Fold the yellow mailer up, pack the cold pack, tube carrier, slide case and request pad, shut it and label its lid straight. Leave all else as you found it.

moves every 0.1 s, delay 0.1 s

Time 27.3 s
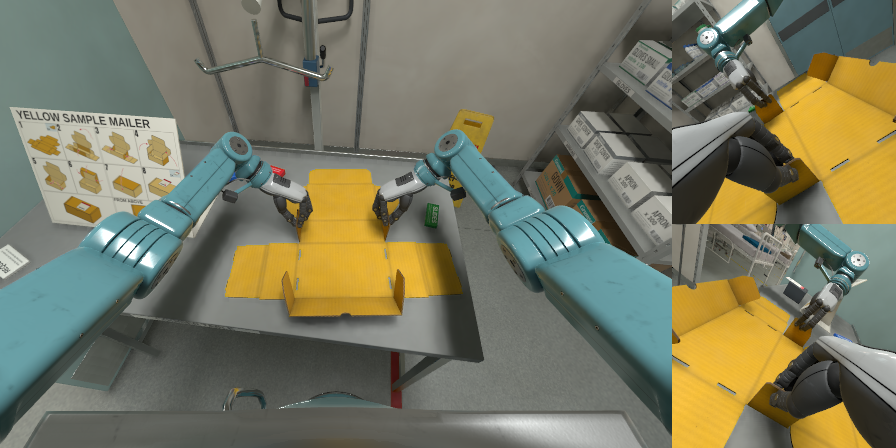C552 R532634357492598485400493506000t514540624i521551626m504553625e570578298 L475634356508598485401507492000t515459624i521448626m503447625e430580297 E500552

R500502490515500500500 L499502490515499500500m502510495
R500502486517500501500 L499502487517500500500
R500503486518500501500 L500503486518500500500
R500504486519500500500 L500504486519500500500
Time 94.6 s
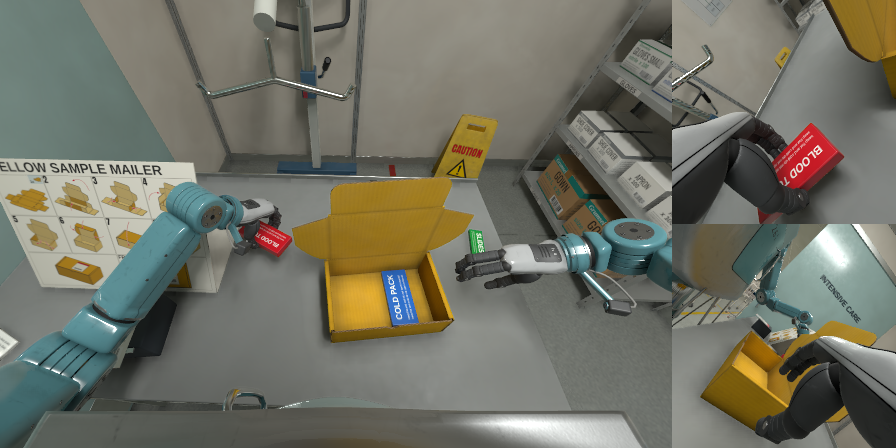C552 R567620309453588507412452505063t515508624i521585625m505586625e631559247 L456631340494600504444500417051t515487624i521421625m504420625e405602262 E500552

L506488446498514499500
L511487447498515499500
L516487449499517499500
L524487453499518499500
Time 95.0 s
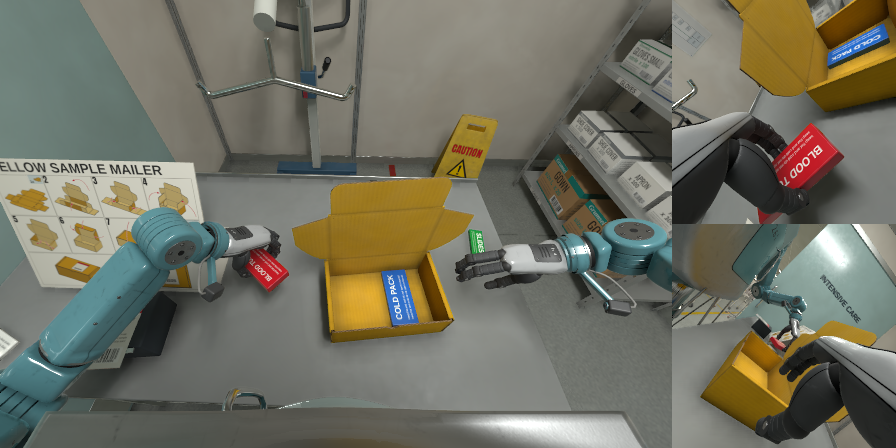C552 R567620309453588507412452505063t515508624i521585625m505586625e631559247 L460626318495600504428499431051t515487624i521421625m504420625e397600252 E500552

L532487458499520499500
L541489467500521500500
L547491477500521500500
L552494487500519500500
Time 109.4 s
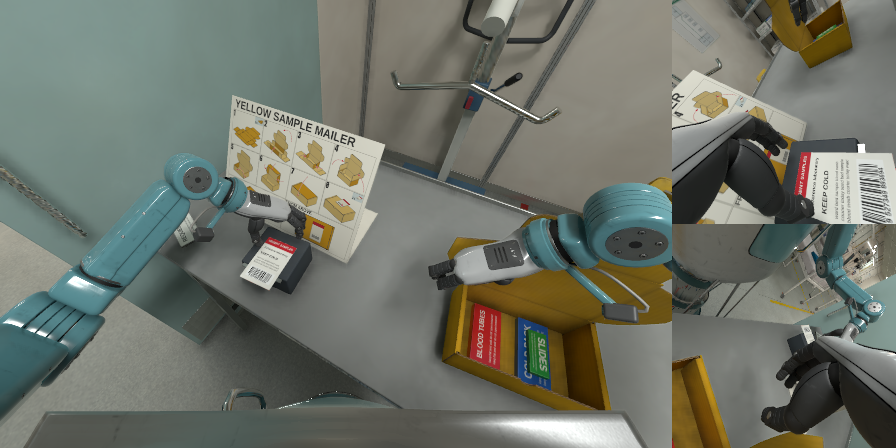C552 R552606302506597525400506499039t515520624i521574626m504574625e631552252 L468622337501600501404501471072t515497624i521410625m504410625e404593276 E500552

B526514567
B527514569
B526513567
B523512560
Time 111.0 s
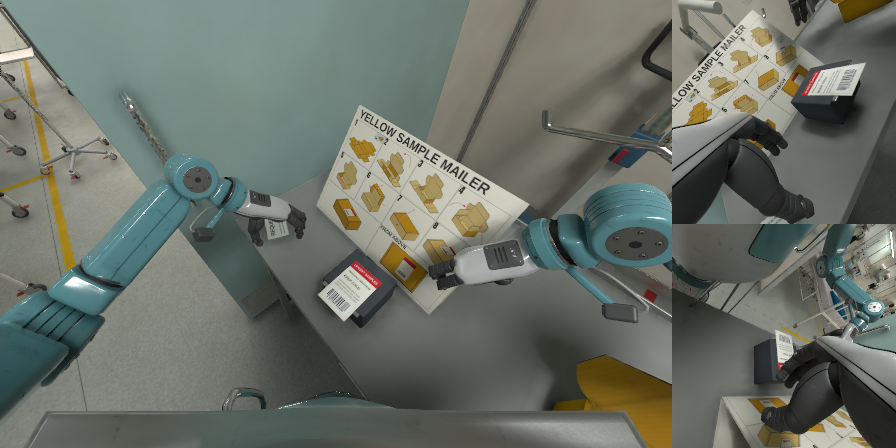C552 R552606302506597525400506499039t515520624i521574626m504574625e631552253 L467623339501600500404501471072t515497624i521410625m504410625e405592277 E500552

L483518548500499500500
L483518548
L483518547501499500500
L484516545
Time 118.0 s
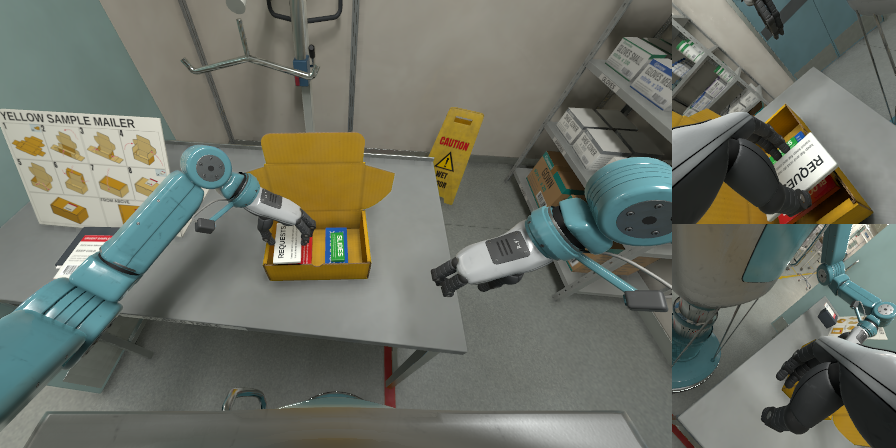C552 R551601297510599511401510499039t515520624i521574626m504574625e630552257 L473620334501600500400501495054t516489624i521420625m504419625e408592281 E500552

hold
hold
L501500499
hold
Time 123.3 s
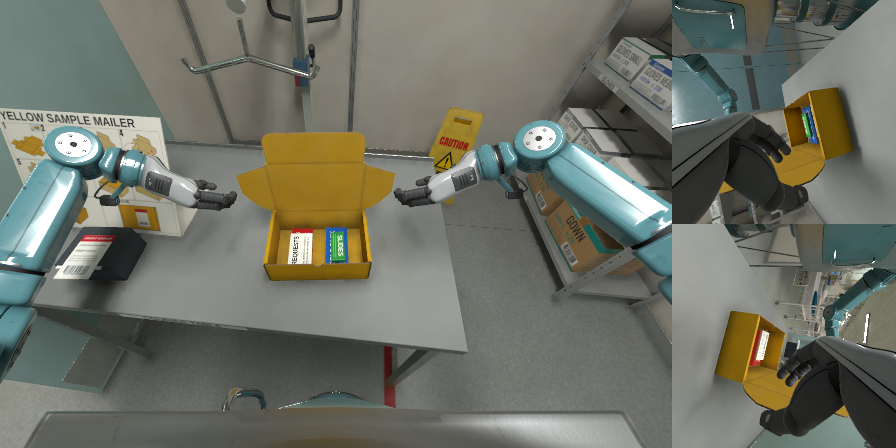C552 R537603357452564560423501437045t515516624i522577626m504577625e606572283 L439603355545564562420499560045t515484625i521423626m504423626e394585276 E500552

R472500514t500503500m500498500 L526500517t500498500m500502500
R476499507500502500500t500505500i500494500m500495500 L523499509500498500500t500496500i500505500m500505500
R481499502501504500500t500504500m500495500 L519500502501496500500t500496500i500505500
R488500499500507500500t500504500i500494500m500495500 L512500499500493500500i500506500m500505500
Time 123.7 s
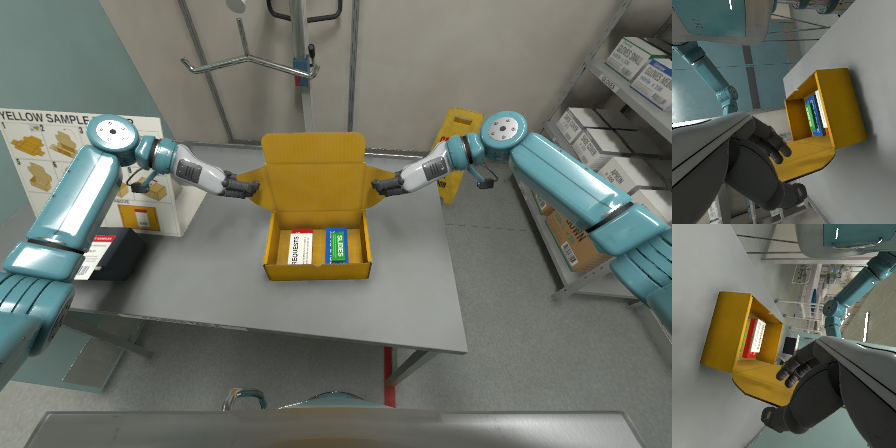C552 R527603361453565560421501438036t515521624i521572626m504573625e600573288 L450603360545565562419499559036t515479624i521428626m504428625e400585280 E500552

R495500498500510500500t500504500i500494500m500495500 L505500499500491500500t500496500i500506500m500505500
R498500498500511500500t500499500i500494500m501500500e511498493 L501500498500489499500t500501500i500506500m500501500
R499501498500511500500i500494500m500501500 L501500498500489499500i500506500
R499501498500512500500i500494500 L501500498500488500500i500506500
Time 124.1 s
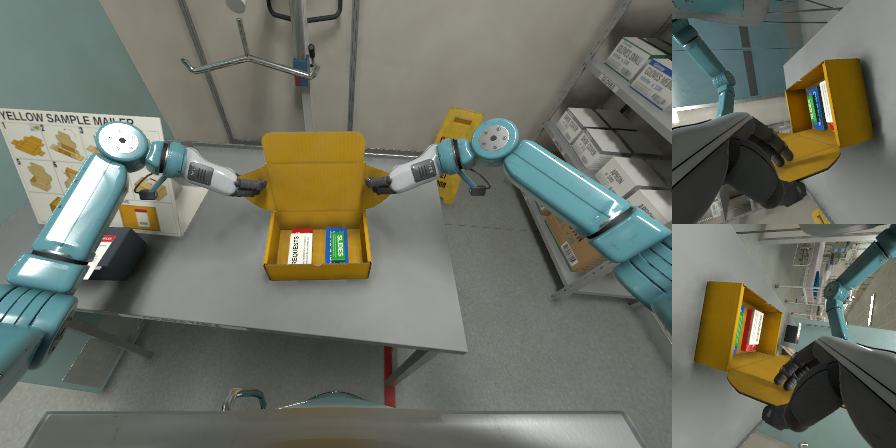C552 R525603361462565566414501450031t515521625i521564626m504570626e603573285 L451603360536565567412500548031t515479624i521435626m504430626e398588275 E500552

R499501497500513500500t500501500i500494500 L501500497500488500500i500506500
R499500495500513500500i500494500 L501500495500487500500i500506500
R498500495500512500500i500494500 L502500495500488500500i500506500
R498500494500509501500i500493500 L502500495501491500500i500506500
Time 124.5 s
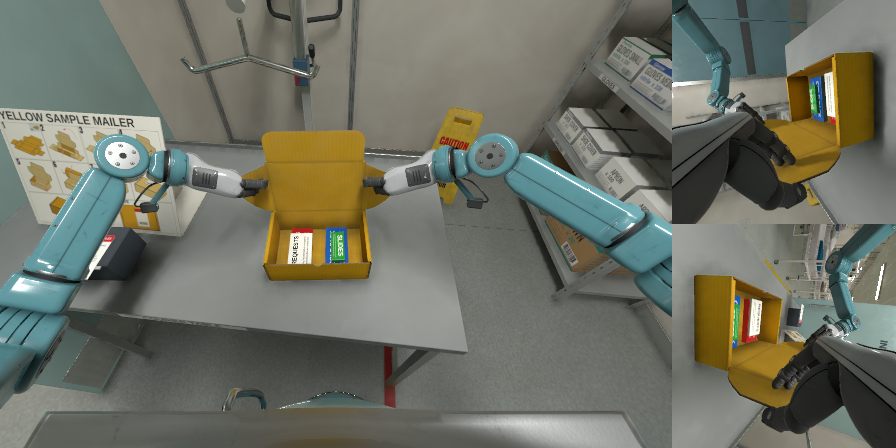C552 R525603360475565572406501466030t514520625i522557626m504572626e607572283 L452603359524565572405500531030t515481624i521442626m504429626e396591270 E500552

R498500494500505501500t501504499i500497499 L503500494501495500500i500506500
R497500493500502500500t502511498i499495497m500496499 L503500493500497500500t501491499i500504498m500503499
R495500493t502518497i499493496m500494498 L504500493t501484497i499507496m500505498
R494500492t502520496i499492496m500493498 L506500492t502478495i499509495m500506498
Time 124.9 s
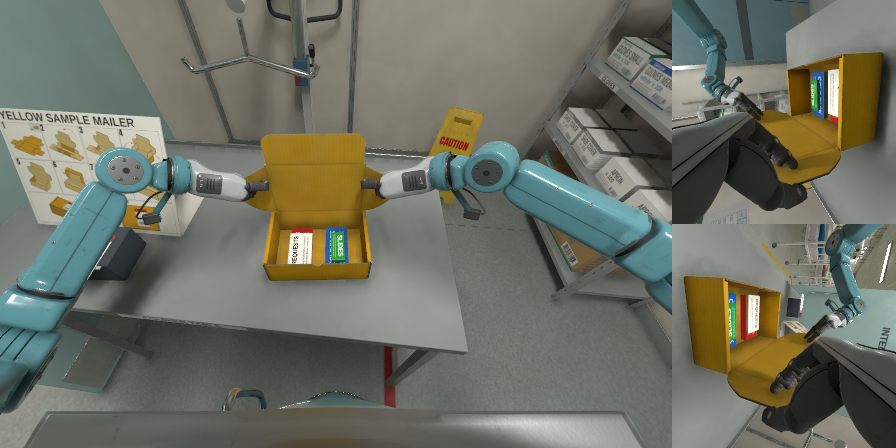C552 R524603357479564574404500472023t515522624i521551624m504570625e608572281 L452603356518564574403499524025t515480624i521450625m504430625e395592267 E500552

R492500491500501500500t501517496 L509500492i499506497
R490501492500503500500t500512497i499493497m500496499 L511501492500498500500i500506498m500504500
R487501492500505500500i499491497 L512501493500495500500t500490498i500507497m500504499
R485501492500507500500m500497499 L515501493500492500500i500508497
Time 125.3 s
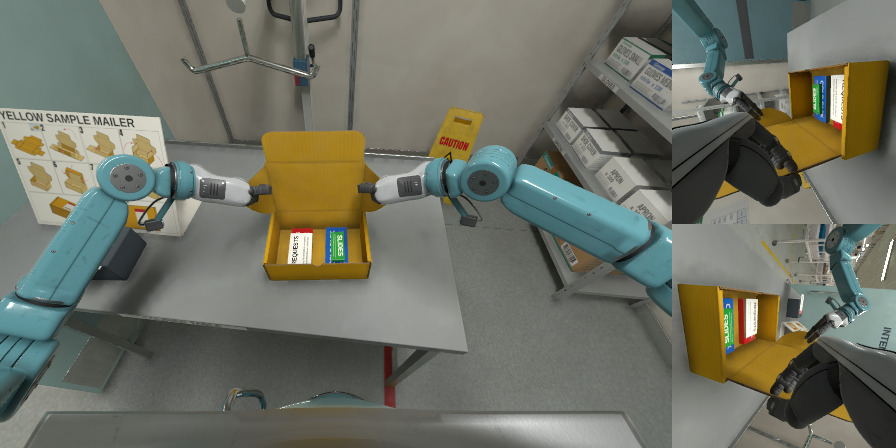C552 R521603354481564574403500475007t515533623i520547622m504564624e608574281 L455603353517564575402500522008t516468622i520454623m504437624e395594265 E500552

R484501493500509500500t500511497m500497500 L517501493500491500500t500489497i499508497m500503499
R483501496500511500500t500513496i500492497m500497500 L518501495500490500500t501487497m500503500
R482501497500512500500 L519502497499489500500i499508497
R484504495500510500500i499491497m500498500 L517504495500490500500i499509496m500502500
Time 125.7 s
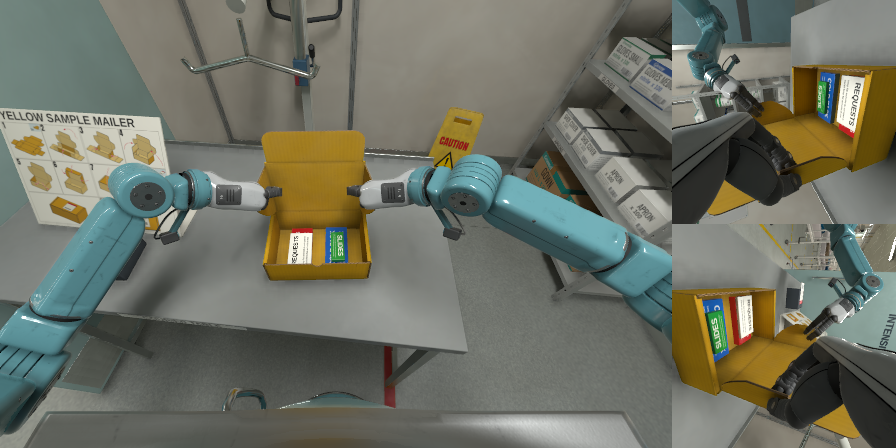C552 R515603351492564576401500489005t515532623i521545623m504560623e602580282 L461603351506564577400499508005t516468623i520455623m504441623e400598264 E500552

R487507491501508500500t500514496e487515497 L513507491501493500500t500487496i498511495m500502500
R493510487503504500500e495514491 L508512486502496500500t500486496m500502500
R497514483504501500500i499490495e501514485 L504515483503499500500
R500517482504500500500t499513497i499489495 L502518481504500500500
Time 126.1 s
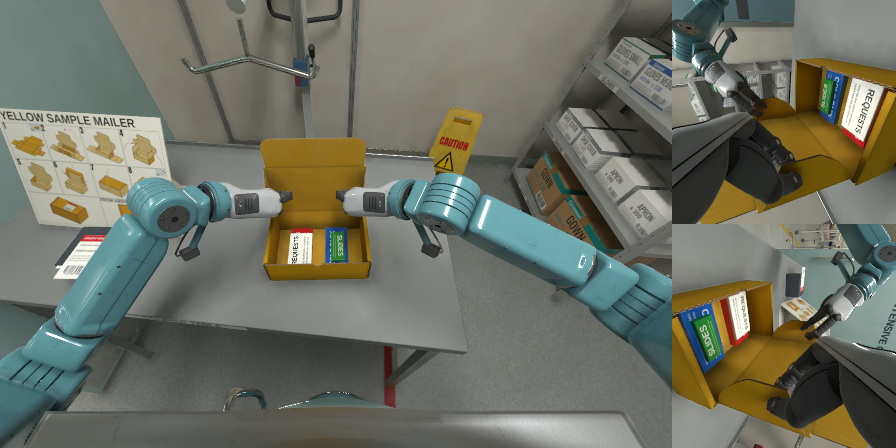C552 R511606347499562579400500498004t515533623i520546624m504559623e599586278 L465605346499562579400500498004t516468623i523455624m504443623e403602257 E500552

R501519483504500500500 L500520482504501500500
R501521485504500500500 L500522484504501500500
R501522487504500500500 L500523486504501500500
R502524488504500499500 L499524488504500501500
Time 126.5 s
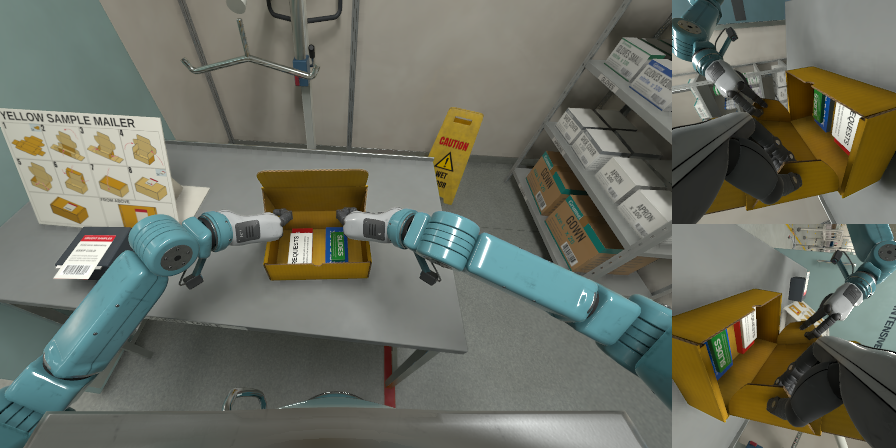C552 R512612340499556583400500499005t515532624i522545624m504559623e600592270 L465612339499556583400500499004t516468623i523455624m504443623e400604246 E500552

R503524489504499499500 L497524489504500501500
R505524491504499499500 L496525491503501501500
R506523493503500500500 L495524493503501500500
R504516496 L496516496t503486496i496511494
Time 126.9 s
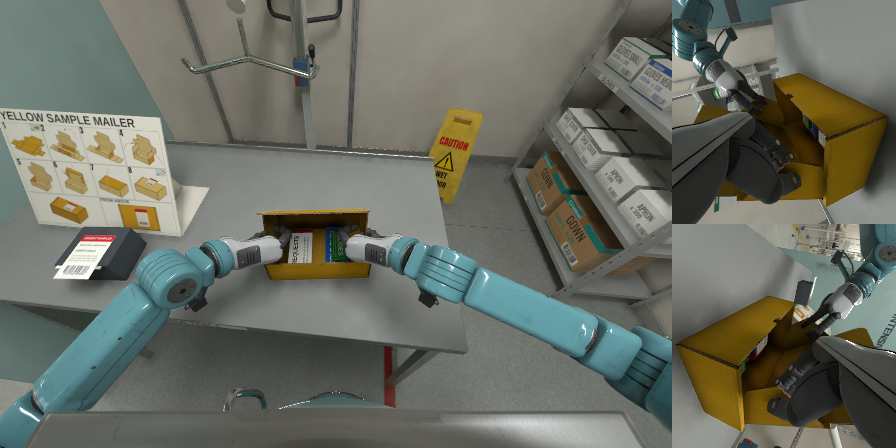C552 R513621336499551586400500499004t513532624i522545624m504559623e601596261 L464621335499551586400500499003t515467623i523455624m504443623e398604237 E500552

R502507499
Rt503516495i497489494m500497499 L498504500t503488496i496514493
hold
hold
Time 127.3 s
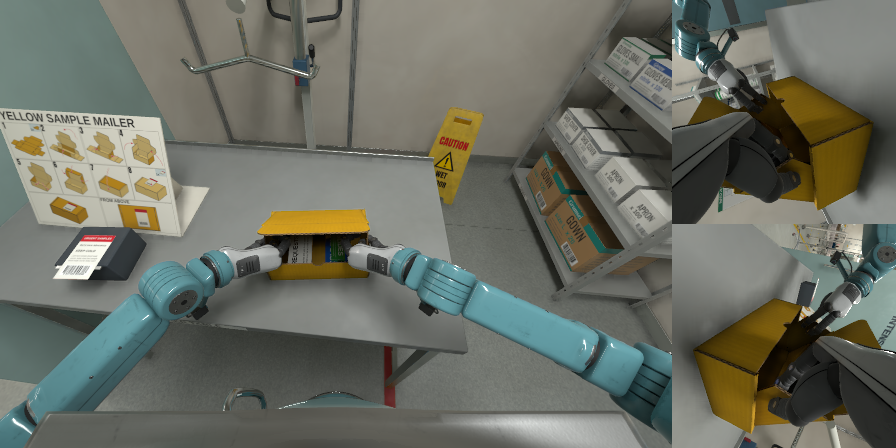C552 R514623335498550587400499499003t513533624i523546624m504557623e601597260 L463623334499550587400501499002t515466623i522453624m504443623e398603236 E500552

L498500500497499501500t502495499i499508497
L498497500495499501500t501500500i501501500
L498495501495499500500t501501500i501500500m500499500e503502504
Rt502514496i495487494m500500501 L498493500495499500500t500499500i500501500m500501500
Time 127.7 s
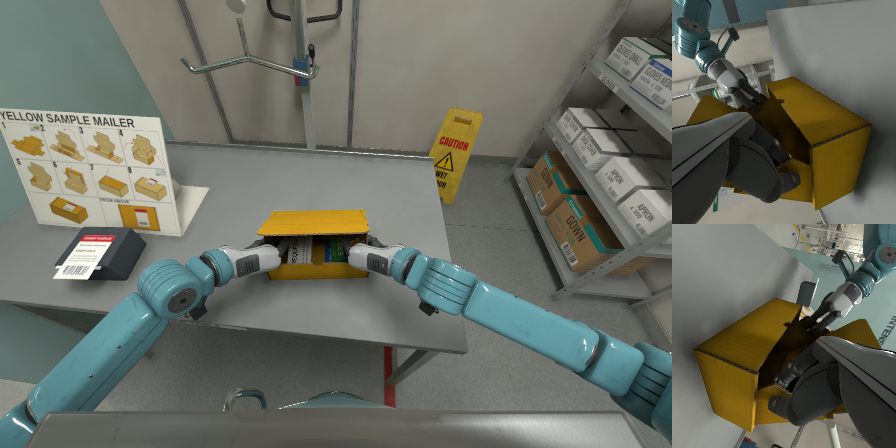C552 R514623335498550587400499499002t514534623i524546624m504556622e601597260 L463623334498554584400500498004t516466623i522452625m504443623e399604237 E500552

L498491497496499500500t499500500i500501499m500499500
L498489493496499500500t500501500i501500500m500498500
Rt503514496i496486493 L499483483t500508501i501492499m500491501
L498477474t500503501i501490500m500496501
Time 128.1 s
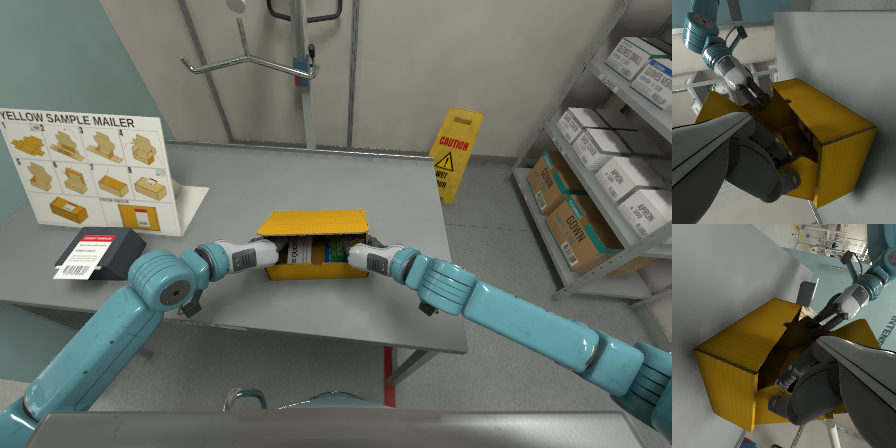C552 R514623335498550587400499499002t514534624i523546624m504556623e601597260 L462619332497558581400500496007t515467623i523448626m504442623e398604237 E500552

L490478474t500507501i501484498m500492502
L479482481t500502500i499490499m500497501
R501502501500500499500 L467488494499500500500t500508500i498490500m500492501e469474489
L461491506497500500500t500512500i498489501m500488500e467470499
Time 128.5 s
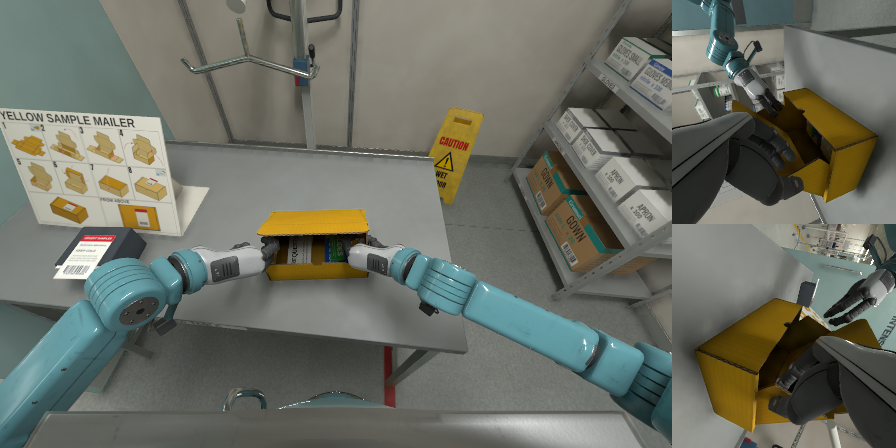C552 R514623335498550587400499499002t513534624i521547624m504556623e601597260 L456610322497559581400500496024t515473624i523434624m504434625e388596230 E500552

L470488524493500499500t500510500i499490501m500490500e477477524
L485482538489499498500t500501500i499499500m500499500
L500481545485498498500t500502500i500497500m500498500
L511486543483498498500t500508500i500492500m500492500
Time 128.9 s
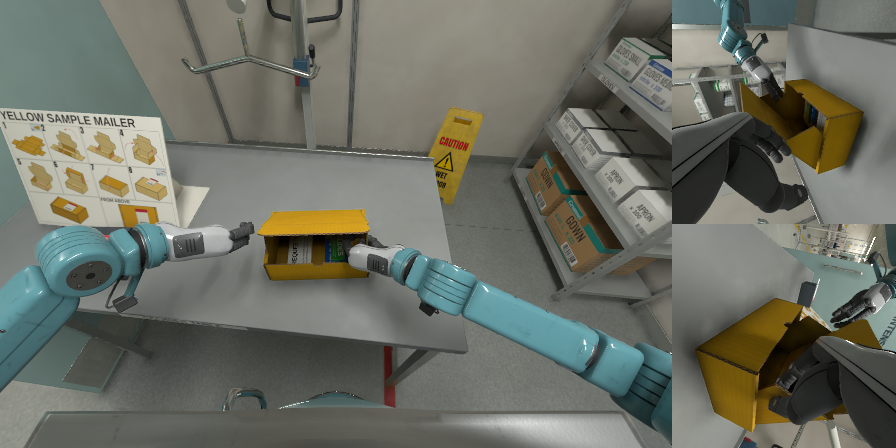C552 R514624335499550587400500499002t513534624i521547624m504556623e601597260 L446605333498568573400501496041t515481624i521426625m504425625e384590247 E500552

L526497536482499499500t500514500i500485500m500485500
Rt504513496i498484493 L539507528481500499500t500517500i500483500m500483500
L547513524480500499500t500517500i500482500m500483500
L548515522480500499500t500515500i500487500m500485500
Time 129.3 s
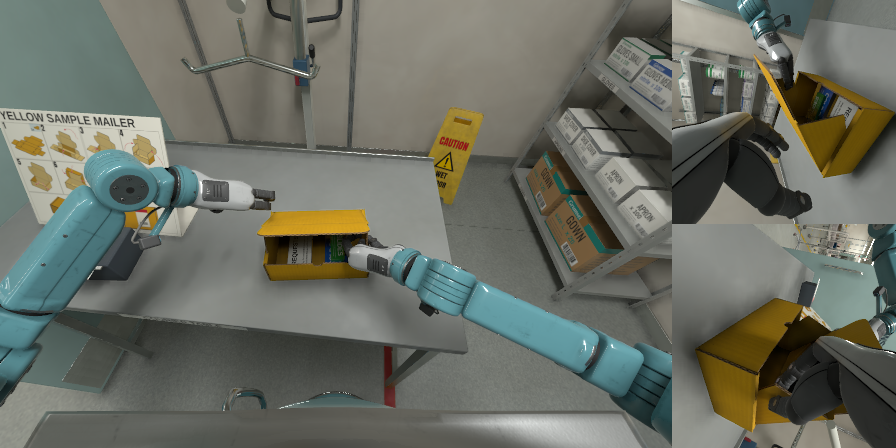C552 R514624335499550587400500499002t513534624i521546624m504556623e601597260 L458605346498586552400502494073t515497624i521409626m504409625e399591273 E500552

Ri498486494 L547515521481500500500t500510499m500490500
R501501501t503510497i499490495 L545515518483500500500t500505499i500496499
R502499502497499499500t501503499i499496499 L537516511487500500500
R502497503496499499500t500499500i501500500m500501500 L528515503491500499500
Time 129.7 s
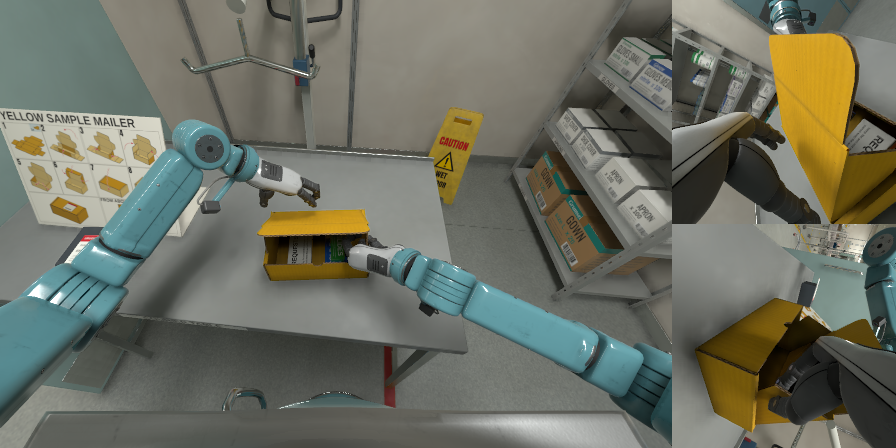C552 R514624335499550586400500499002t512533624i518546624m504556623e602596261 L477612353499596527400500494096t515509624i521398625m504397625e417588288 E500552

R502495502495499500500i503502501m500502500 L518512498495500499500
R502494501495499500500m500501500 L511508496
R502493500495499500500t501500500i501502501m500502500 L505506497499499500500
R502490496496499500500t501496500i500505501m500505500 L501503498498500500500
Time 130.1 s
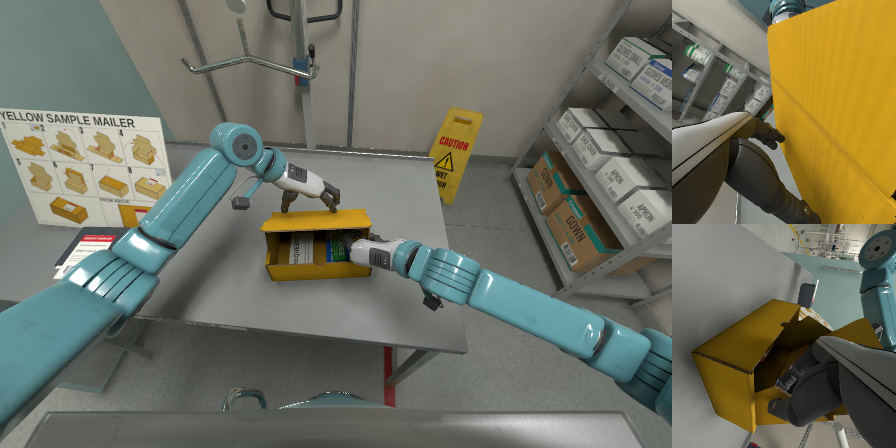C552 R515622335498556583400500497005t513532624i521547625m504558623e604593265 L485617353499598520400501494096t515510624i521396625m504396625e421589289 E500552

R502483486t501491500i501516501m500510501 L500503498498500500500
R504478476t501498500m500503501 L500504498498500500500
R510478474t501496500i500517498m500506501 L500505497497500501500
R518481479t501492500i500515499m500509501 L500507496496501501500
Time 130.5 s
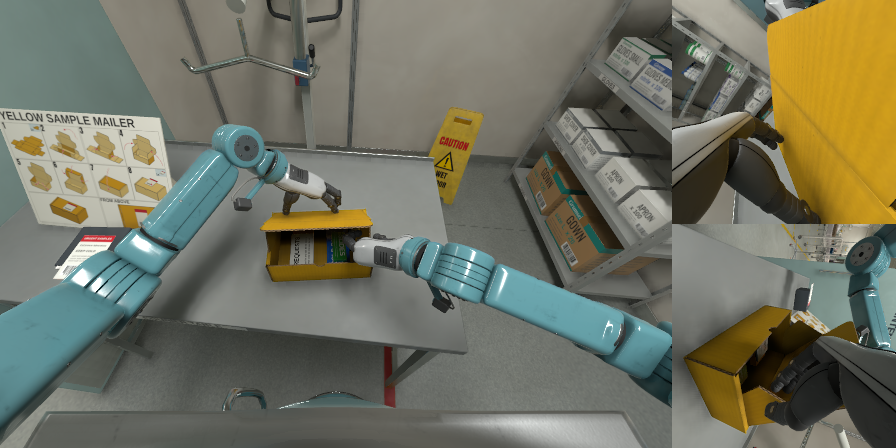C552 R516615328497558581400500496021t514526624i521560626m504564624e608590262 L485617352500598518400502493096t515510624i520396624m504396625e422589289 E500552

R531487490499500501500t501486500i500515500m500515501 L500510495496501501500i503501500
R542493498497501502500t500483500i500516501m500517501 L500511495495500501500
R540497500493504507500t500482500i500517500m500517500 L500512495494500501500
R531497498488507513500t500482500i500517500m500521499 L500515494494501501500i504503501
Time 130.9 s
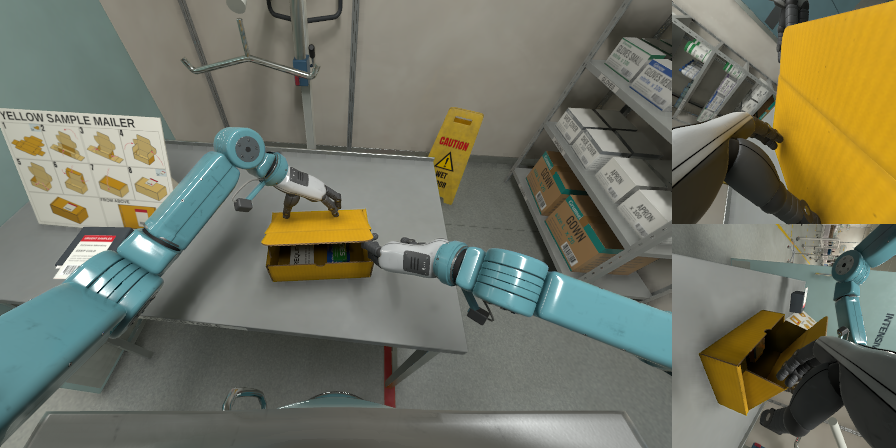C552 R530610324497561579400498498054t515511624i521580625m504582626e621577255 L485619351501599512400502493096t515510623i520394623m504396625e423589289 E500552

R522497496484510518500t501485500i500517500m500523498 L499516494494501502500i504508503
R516497495482511519500t501486499i500513500m499524497 L498516494494501503500i504512504
R507498496482510518500t500491499m499520497 L498514495i504515505
R497499497484509516500t500496500i500505500m498514498 Li503516505
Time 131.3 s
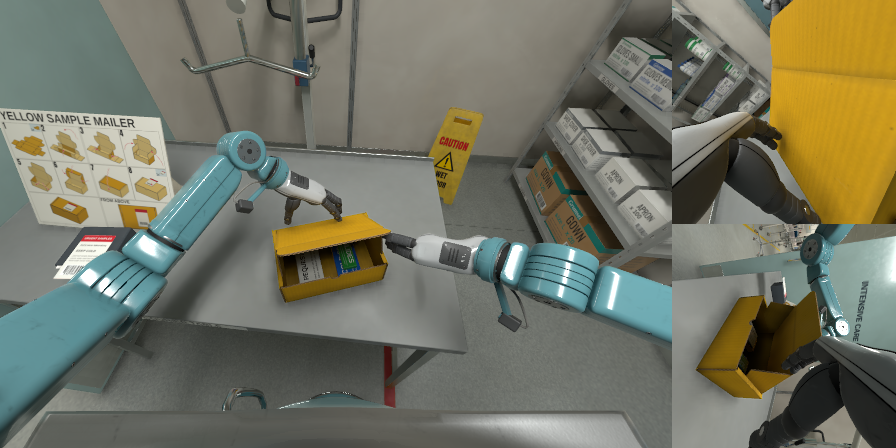C552 R539609322490576564404475514096t516491624i521600625m505609624e627570250 L485622349503600505400503493096t515510624i520392623m504396625e424589289 E500552

R484499498486509513500m498507499 Li503516504
R474499499487508510500m499499501 L499504498499501503500i502511502
R466499500488507508500m500490502
R462499501490507506500m501487503 Li500503501
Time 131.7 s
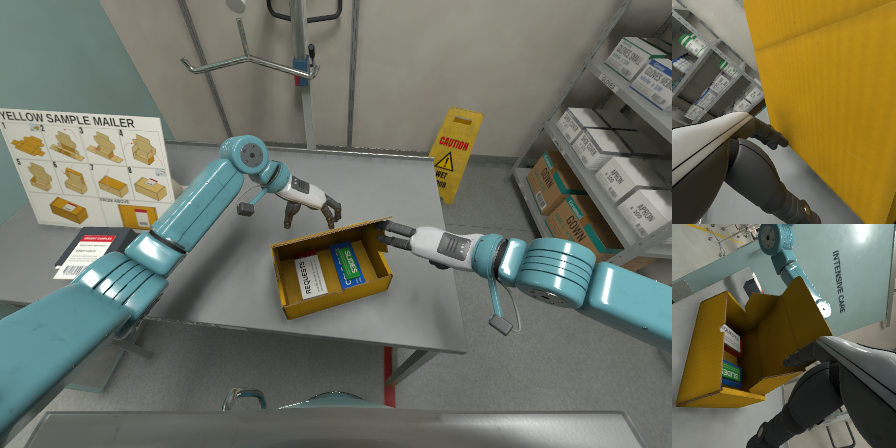C552 R531609320482585549413463532096t515490624i521603625m503617623e620580253 L485625348500600503400500493092t515510624i523409627m504396625e424589289 E500552

R460499501490507506500m501489502 Li500502501
R460499501490506506500m500494501 Li499500500
R460499501490506506500m500497500 Li499497499
R460499501490506506500 Li499495498
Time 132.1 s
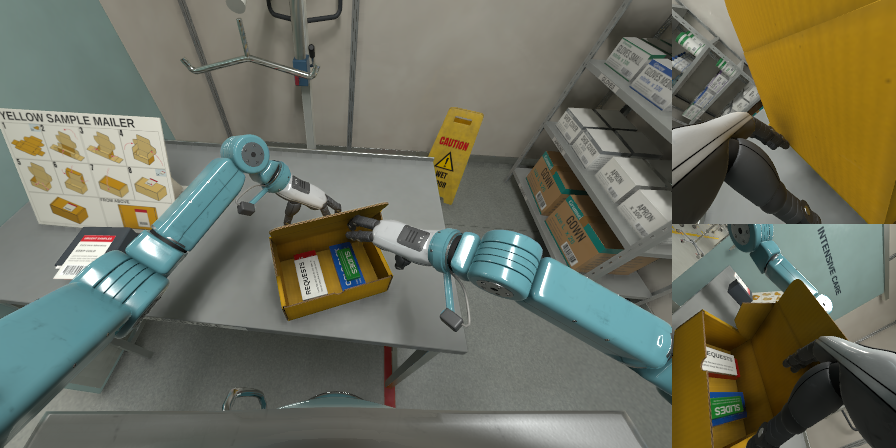C552 R514609320479590538420462546096t515490624i521602625m504604625e604594261 L485625348499600503400500493091t515510623i522411628m504396625e424589289 E500552

R460499501490506506500 Li499489498
R461500501491506506500 Li500489498
R463504499494505507500 Li500490498
R466508497498503507500m500501500 Li501494498
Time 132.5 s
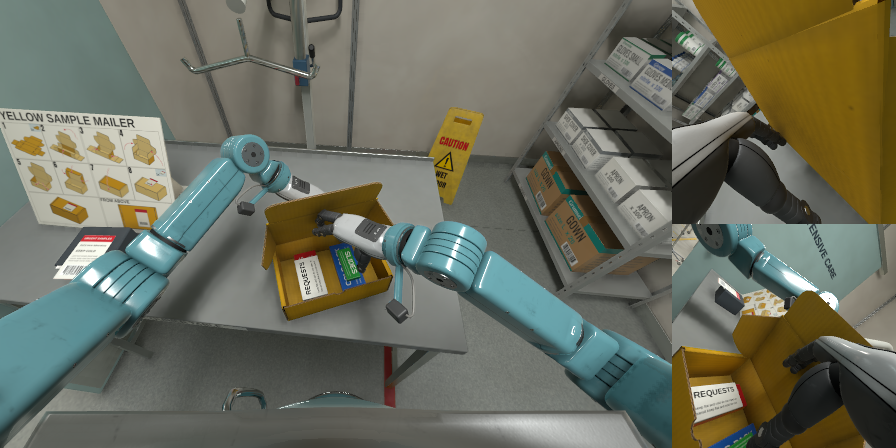C552 R497609320473592527428462558096t515490624i521602625m504603625e586603265 L485625348499600503400500493096t515510623i521400626m504396625e424589289 E500552

R469513495502501507500 Li501495498
R473515494504500506500
R484510496503500504500 Li501495498
R494503499
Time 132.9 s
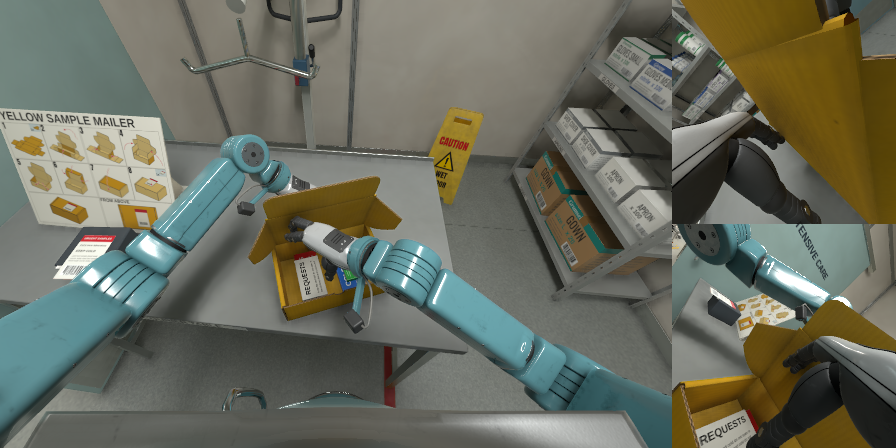C552 R484614318465589530433454558096t515490624i521602625m504604625e578608260 L485625348499600503400500493096t515510623i521398625m504396625e424589289 E500552

R500500500501500500500
hold
Li502494498
R503501497500499500500 L500503500501498500500
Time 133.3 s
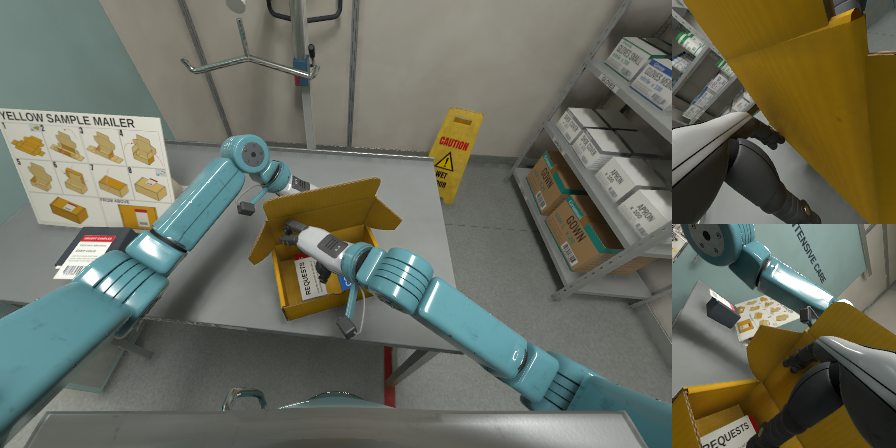C552 R484615318465588531433453558096t515490624i521602625m504604625e578608259 L485625348499600503400500493096t515510624i521398625m504396625e424589289 E500552

R508503491500496501500 L501507499502495500500i502494498
R511504486500494501500 L502510498503492501500
R513504484500494501500 L503511498504491501500
R513504484500494501500 L503512498504491501500i501500500
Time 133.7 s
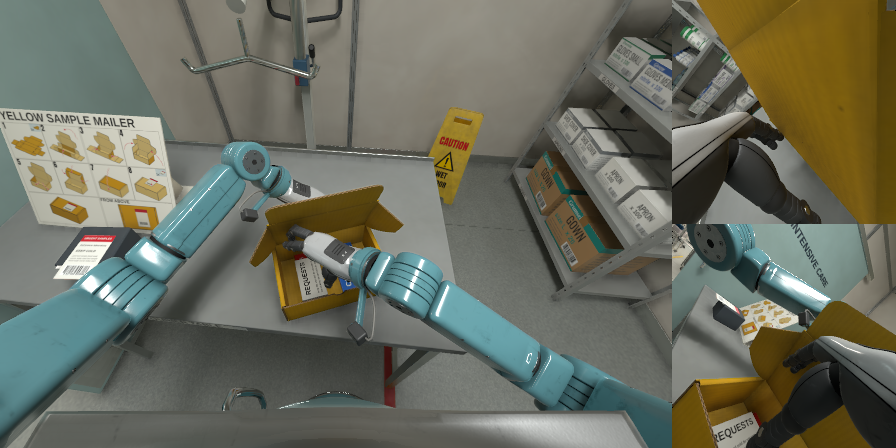C552 R487616314462588529430453554096t515490624i521602625m504604625e586607257 L485627348499600506401500485096t515510624i522392623m504396625e423593286 E500552

R512505484501493500500 L503512498503492500500i500501500
R512505485501493500500 L503511498503492500500i500502501
R512504485500493501500 L503513499504491501500i499503501
R513504485500494501500 L503509499504493501500i499503501
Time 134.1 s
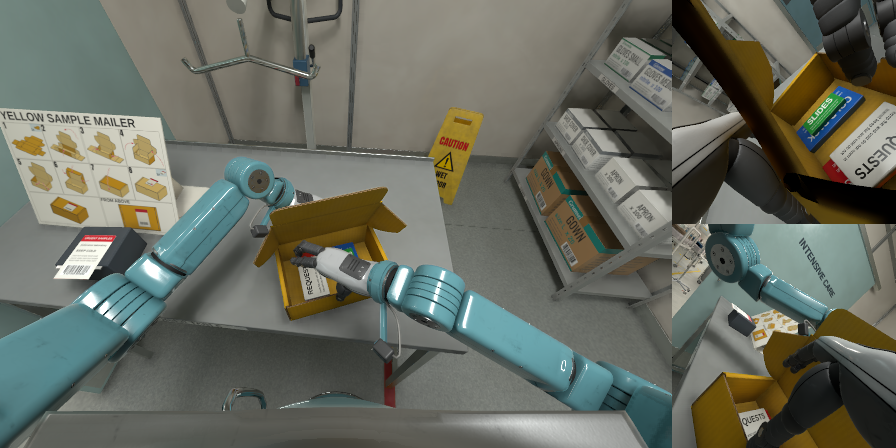C552 R492617307459587526426452546096t515490624i521602625m504604625e596603255 L486632347497599510404500473096t515510624i522393624m504396625e423596281 E500552

R513504484500494501500 L501504499
R511506486500494502500 L500501500501499500500
R509511491501495503500
R506515496502497505500
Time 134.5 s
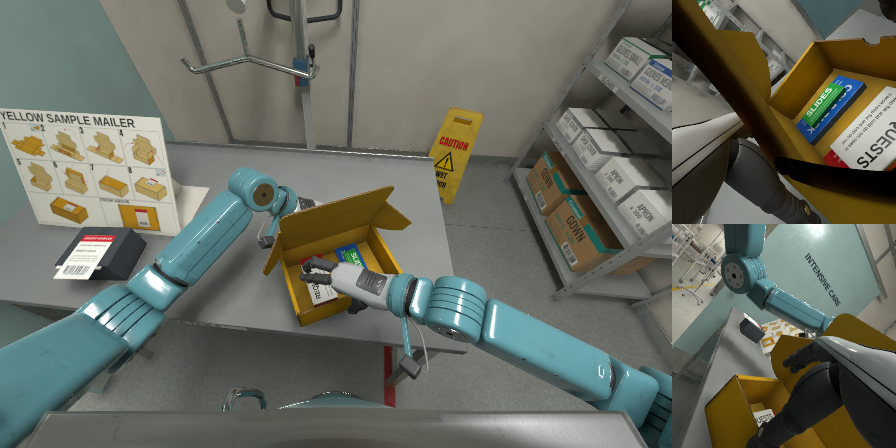C552 R497620301455586523423449539096t515490624i521602625m504604625e604598252 L487634347496599513405501468096t515510624i521396625m504396625e422597280 E500552

R503518501503499506500
R501519504504500507500
R501519506504500508500
R503518504504500509500
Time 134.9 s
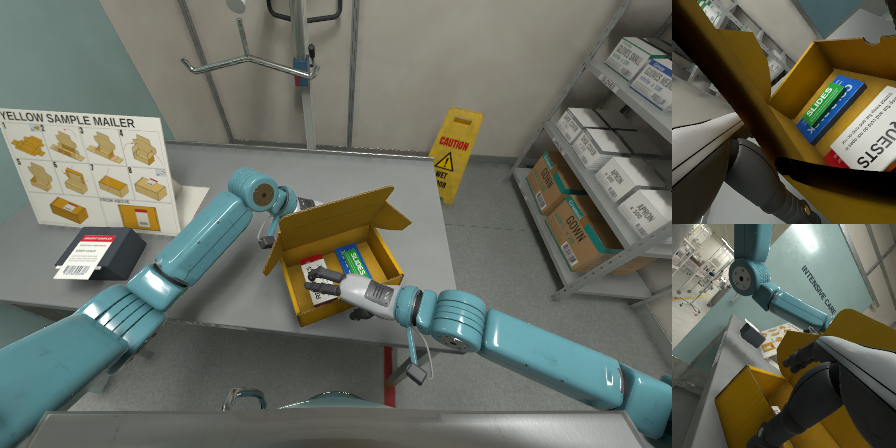C552 R498627302447580526428441535096t515490624i521602625m504604625e606597250 L487634347496599513405501468096t515510624i521396625m504396625e422597280 E500552

R505517499505500509500
R503511498504500507500
R499499503501500502500
R496489509499500499500
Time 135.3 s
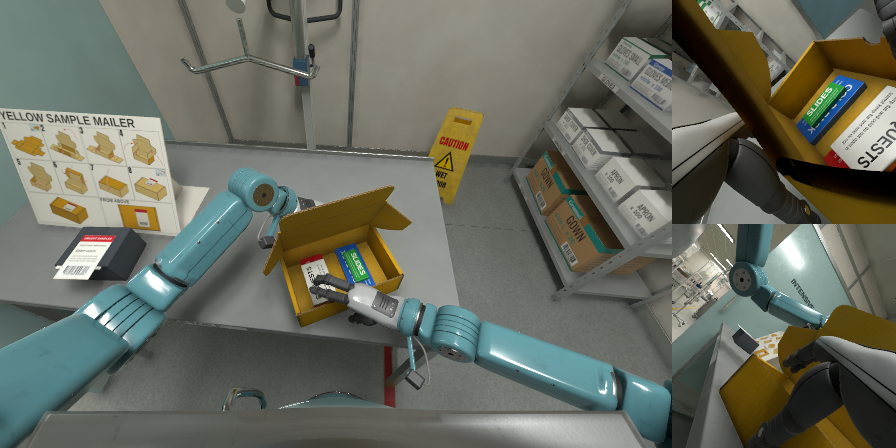C552 R499632302438573531435431532096t515490624i521602625m504604625e606597250 L487634347496599513405501469096t515510624i521396625m504396625e422597280 E500552

R496486510499500497500
R496485510500500497500
R495485509500500496500
R495485509501500496500
